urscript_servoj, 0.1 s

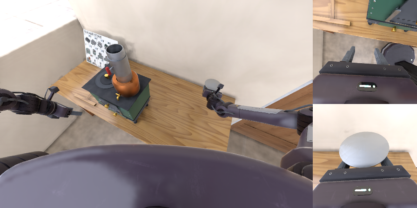R joints 65 56 -118 85 25 -47 -79, 628 -378 149, 87 -29 -41, -31 -95 0, 77. L joints 108 111 -118 111 -62 -3 68, 364 485 221, 32 -12 -94, -34 -94 0, 60. Torso joints 728. Base. Camera 121 4 762, 50 2 -86, 4 -100 0
servoj([1.1415, 0.9694, -2.0584, 1.4911, 0.4317, -0.8189, -1.3705]) # right
rq_move(77) # right
servoj([1.8797, 1.9331, -2.0583, 1.9302, -1.0897, -0.0446, 1.1935]) # left
rq_move(116) # left
set_torso([0.728])
set_base([0.000, 0.000, 0.0000])

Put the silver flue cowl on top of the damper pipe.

servoj([1.2323, 1.0848, -2.0442, 1.6642, 0.3956, -0.7967, -1.4579]) # right
rq_move(107) # right
